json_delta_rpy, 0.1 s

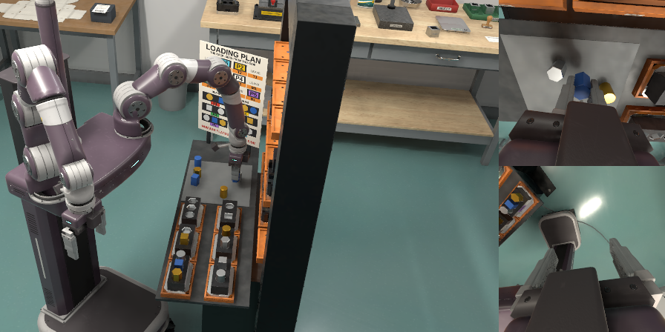R 274 -289 360, 0 1 -100, -1 -100 -1, 94. L 295 513 60, 1 1 -100, 30 -95 -1, 27. Base. Camera 1048 -1012 1399, -33 72 -60, 88 46 7

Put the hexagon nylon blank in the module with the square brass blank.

{"left": {"position": {"x": 0.4, "y": -19.0, "z": 7.4}, "rotation": {"roll": -0.2, "pitch": 0.1, "yaw": 0.5}, "grip": 0.00}}
